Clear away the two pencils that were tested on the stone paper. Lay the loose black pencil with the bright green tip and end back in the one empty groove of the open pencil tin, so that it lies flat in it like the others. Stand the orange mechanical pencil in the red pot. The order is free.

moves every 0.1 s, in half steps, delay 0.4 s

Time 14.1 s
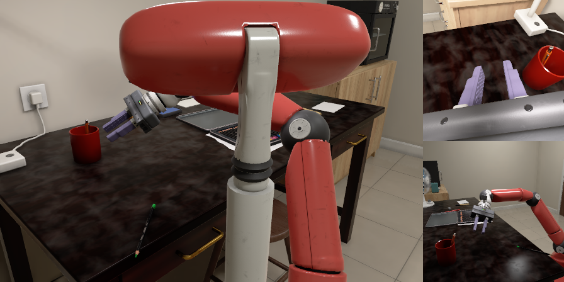C521 R435577452420554475451465580031e550560415

R547518435506468479500
R547520435503468480500
R547518438504466481500
R547518438502466481500
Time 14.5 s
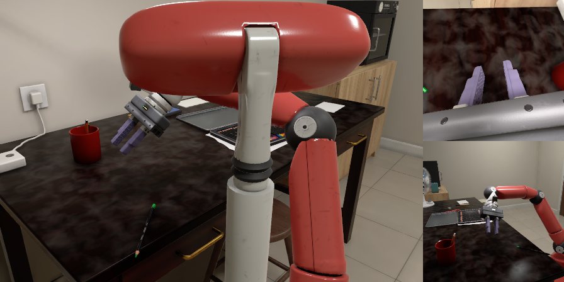C521 R445581439437569465430470565031e551557409

R547520438499466482500
R547522438498466483500
R543522440496466485500
R537522448494466485500
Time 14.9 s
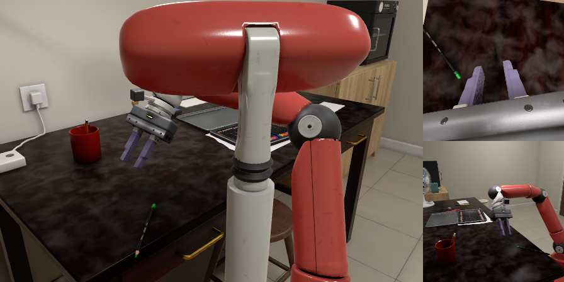C521 R455585425458579454413479544031e551554405

R528522459491466486500
R516522475493474490500
R507518488496484492500
R502508494498492496500
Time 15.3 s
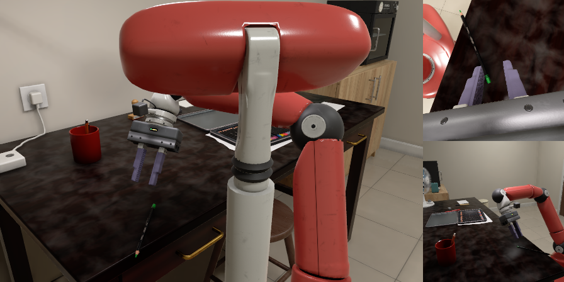C521 R464590412481581445403492521031e552553403

hold
hold
R504508495
R504518491
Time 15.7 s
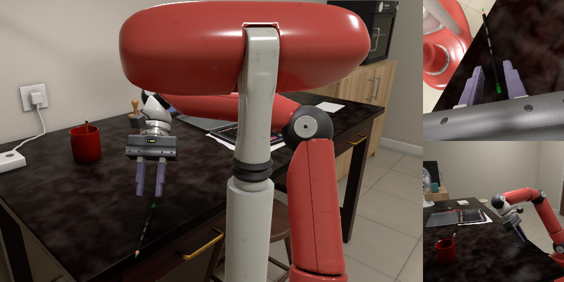C521 R467595408497579439400500505031e549556408

R503526490
R501532488
R501530488
R503524490
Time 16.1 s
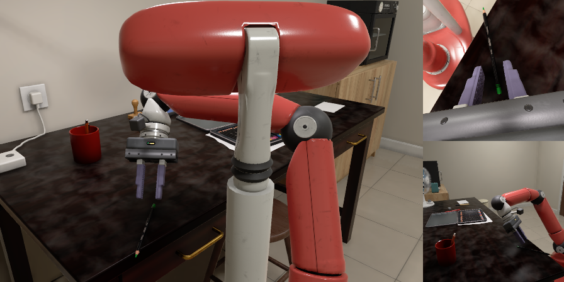C521 R467597407497579439400500504031e549556409

R502518494
R501510496
R500504497
hold
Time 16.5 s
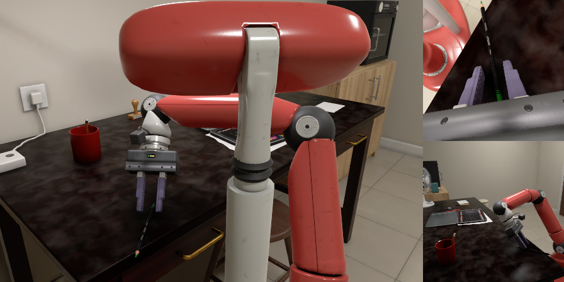C521 R467603405497579439400500504031e550556408

R502500497500500500470
hold
hold
hold
hold
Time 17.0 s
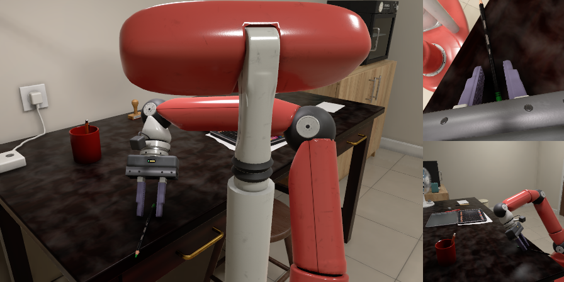C521 R467605405497579439400500504031e550556408

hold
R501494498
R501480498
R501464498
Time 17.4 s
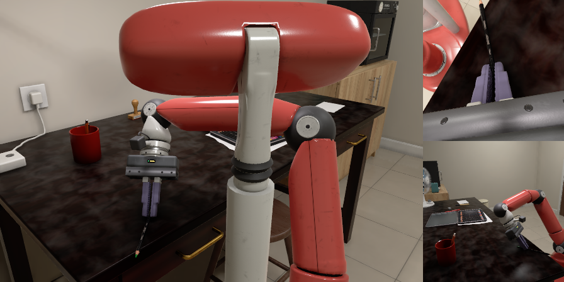C521 R467605405497579439400500504007e550556408

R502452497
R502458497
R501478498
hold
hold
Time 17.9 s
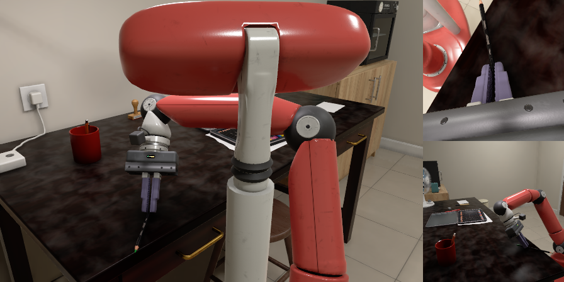C521 R467601405497579439400500504007e550556407

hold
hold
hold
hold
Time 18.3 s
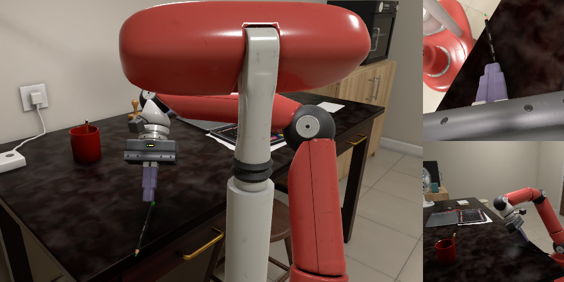C521 R467596405498579439400500504000e549555407

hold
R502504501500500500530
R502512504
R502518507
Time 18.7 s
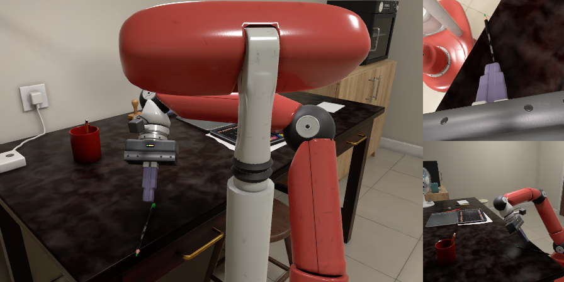C521 R467596405497579439400500504000e549555407

R502522507
R502524504
R501524498
R502522494
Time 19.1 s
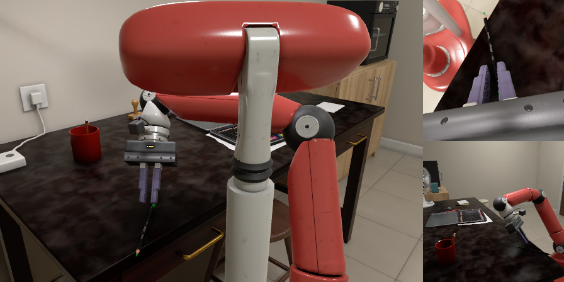C521 R467597405498579439400500504021e549556407

R502518494
R501512496
R501506496
R500506497502498501470
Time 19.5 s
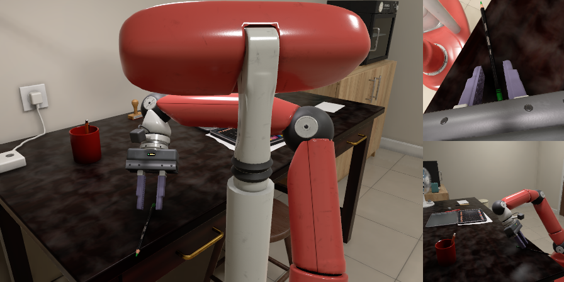C521 R467603406498579439400500504030e550557409

hold
R500506497
hold
R498502496
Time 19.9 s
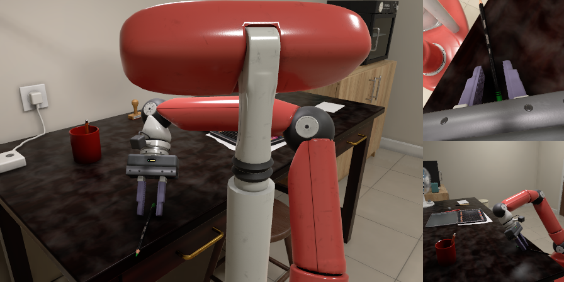C521 R467605406498579439400500504030e550557409

R498492496
R500476497
R504458498
R504450498
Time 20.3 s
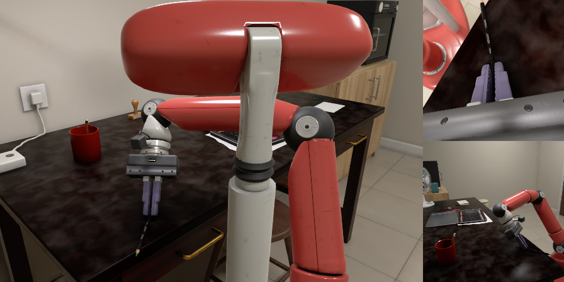C521 R467605406498579439400500503007e550557410

R502468497
R501488498
hold
hold
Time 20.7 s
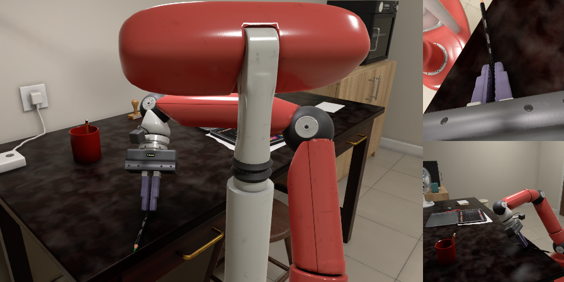C521 R467601406498580439400500503007e550556408

hold
hold
R503484500504508495500
R508470506506516492500
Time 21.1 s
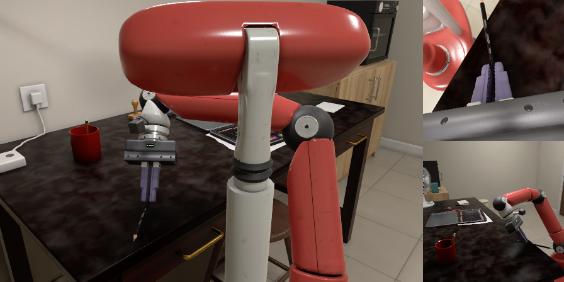C521 R467596405498579439400500503007e549556408

R522466527511522488500
R540468550514528485500
R547472560515530486500
R549478567514532488500
R549482567514532488500
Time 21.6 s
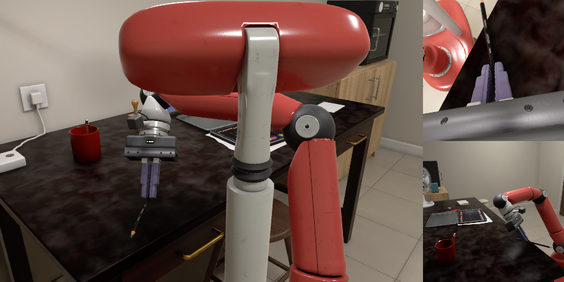C521 R468593406497581441400503509007e549554405

R551486566514532488500
R551486566513532490500
R551488568513534490500
R551490568513534490500
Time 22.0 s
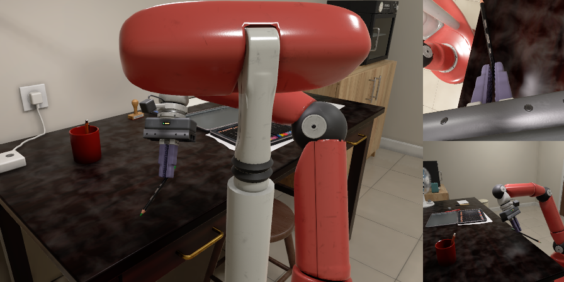C521 R477587419493587451406510532007e552551399

R551492568513534492500
R551494568512536494500
R551494568511536496500
R551494568512534497500
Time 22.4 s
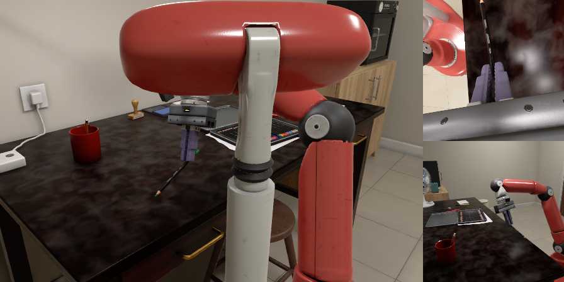C521 R488585435489592462418513556007e554551396

R552496567512534497500
R551496566511536498500
R551498568510536500500
R551498568510536500500
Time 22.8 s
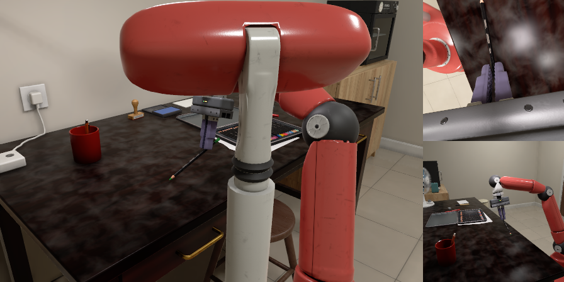C521 R498583450485595474437511577007e556551397

R551498568510536500500
R549498567509536502500
R551500568509536504500
R551502568509536504500
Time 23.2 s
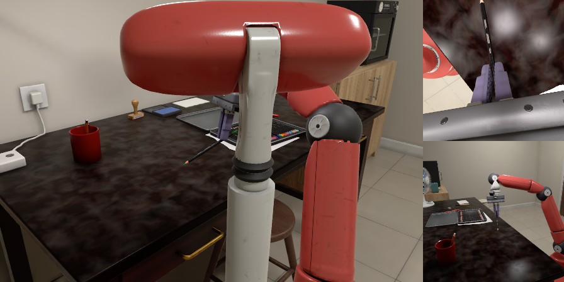C521 R509583466481597486460505592007e559552400

R551502568509536504500
R549502567510536507500
R551504568508536509500
R551504568507536510500
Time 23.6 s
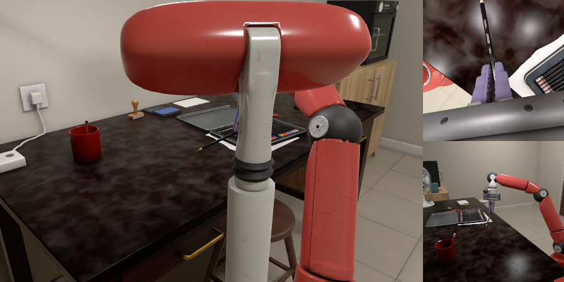C521 R520583481477597498487498599007e561555405

R551506568507536510500
R551508568507534510500
R549510567506534512500
R549512567508534513500
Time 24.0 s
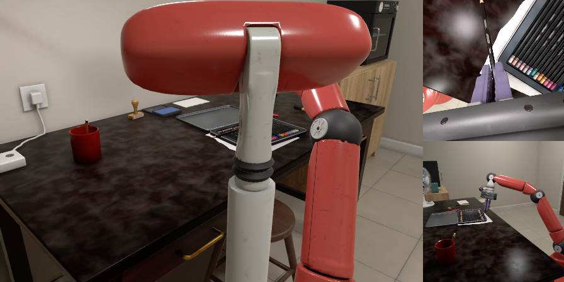C521 R531584497474596511515493599007e564559411

R549512567506534515500
R549512567506534515500
R546518565505534516500
R541518556507534518500
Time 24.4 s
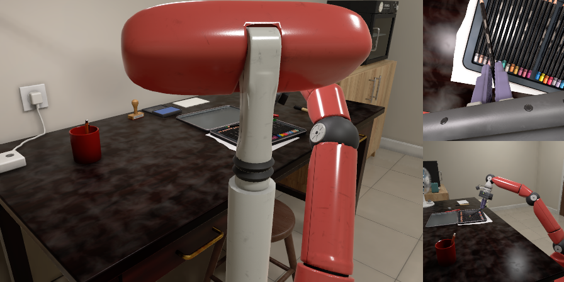C521 R542586512470593523541491591007e567565419

R532520541507530518500
R519518522504524515500
R507518508503516510500
R500510500502508504500
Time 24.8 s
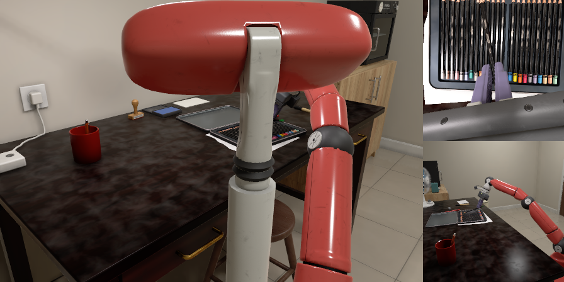C521 R553589528467588534564494577007e569574428

R500502497
hold
hold
hold
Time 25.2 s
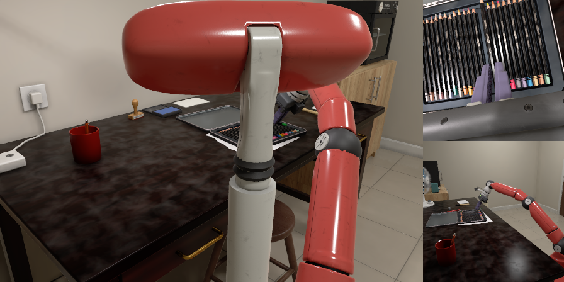C521 R557594534465583543577500563007e574574426

hold
R500498497
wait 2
R495504496
R489508494e508500496
R485512494e508498493
R484516495499500502500e503496492
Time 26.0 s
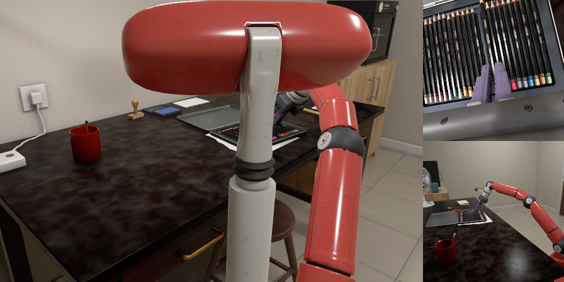C521 R557595534465583544578500563007e574573425

R486518495
R492520497
R496518499
R497512500
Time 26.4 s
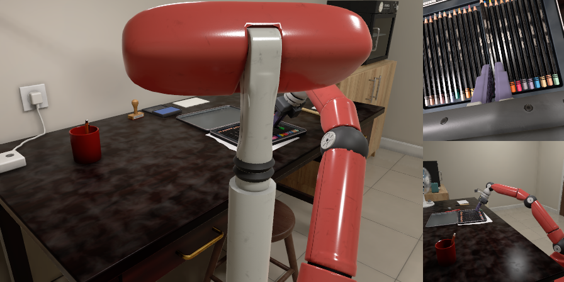C521 R554597533465583543578500563007e575572423

R497506500
R498502503
hold
hold
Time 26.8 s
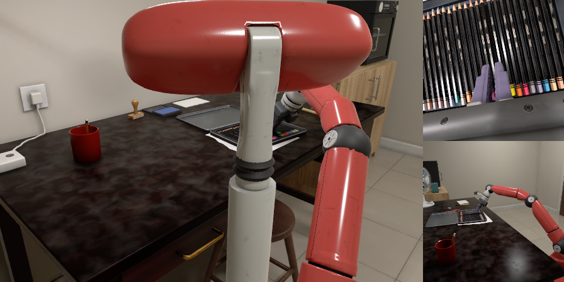C521 R553601533465583543578501563007e576571422

hold
R500498497502500501511
hold
hold
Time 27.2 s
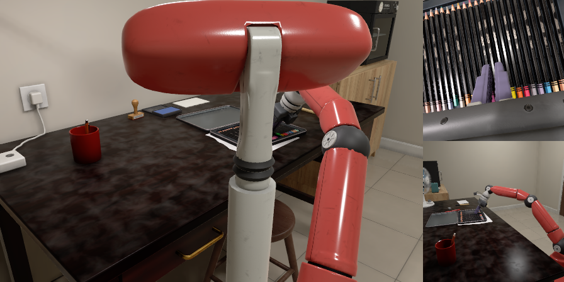C521 R552602534465583543578501563007e576571423

hold
R501496498
R501482498
R501466496500500500517
R500444487
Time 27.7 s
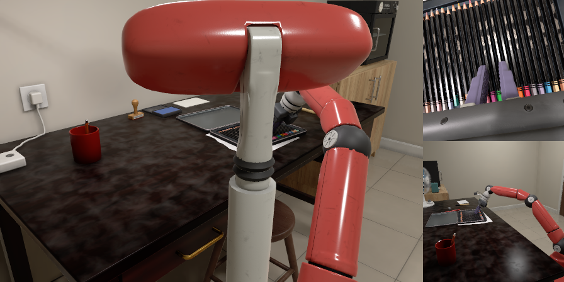C521 R552602534464583544578501563018e576571422

R500428477500500500540
R499426464500500500536
R497434458
R498450463
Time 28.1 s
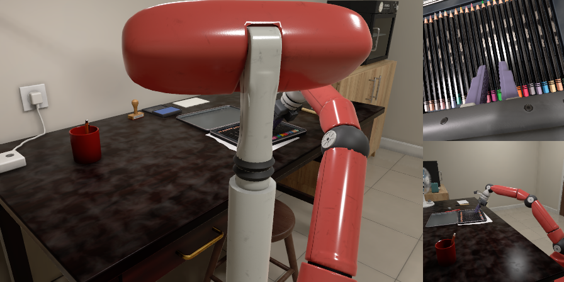C521 R552598533464583543578501563020e575571423

R499470474
R501486488
hold
hold
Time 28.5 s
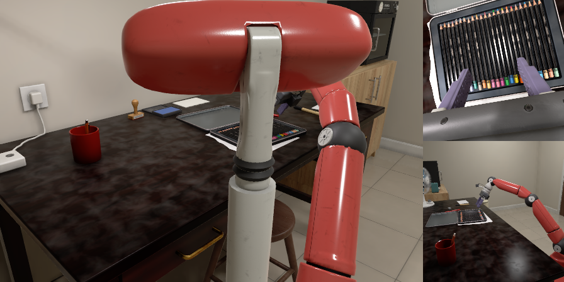C521 R552583527464583544578501563070e572568420

hold
hold
hold
hold
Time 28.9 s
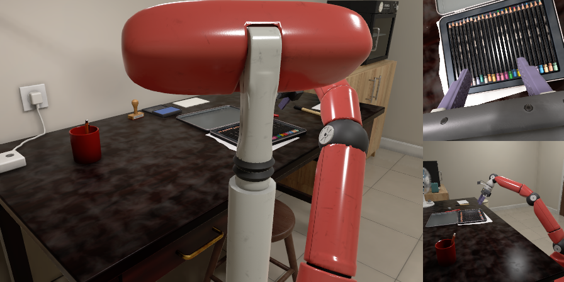C521 R552579524464583543578501563070e572566418

hold
hold
hold
hold
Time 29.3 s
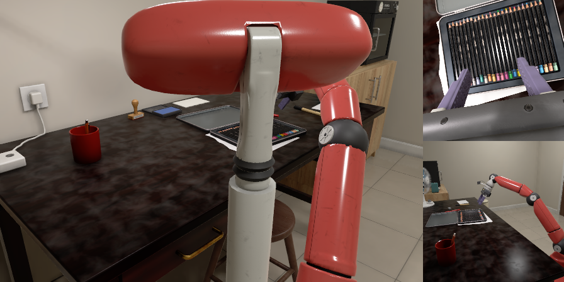C521 R552579524464583543578501563070e572566418

hold
hold
hold
hold
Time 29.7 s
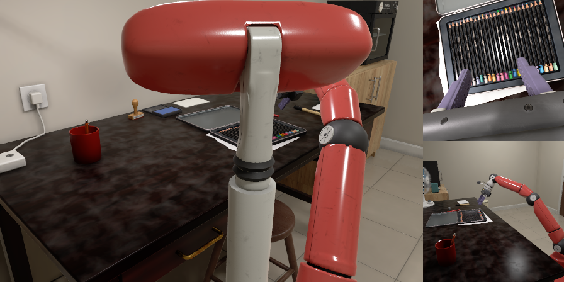C521 R552579524464583543578501563070e572566418

done
